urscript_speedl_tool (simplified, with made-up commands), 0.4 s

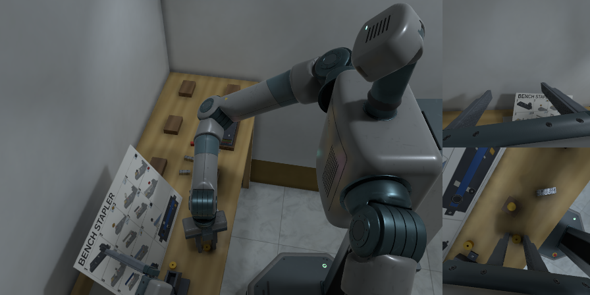R -56 1187 615, 0 100 0, 97 0 24, 36. L -265 817 334, -81 30 51, 36 -43 83, 128. Base. Camera 1203, -1 75 66, 100 1 0

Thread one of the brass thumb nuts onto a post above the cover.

right: speedl(in_tool([0.000, 0.001, -0.001, 0.01, 0.01, 0.00]), a=5)
right: rq_move(230)
left: speedl(in_tool([0.000, 0.000, 0.000, 0.00, 0.00, 0.00]), a=5)
left: rq_move(0)
set_base([0.000, 0.000, 0.000])
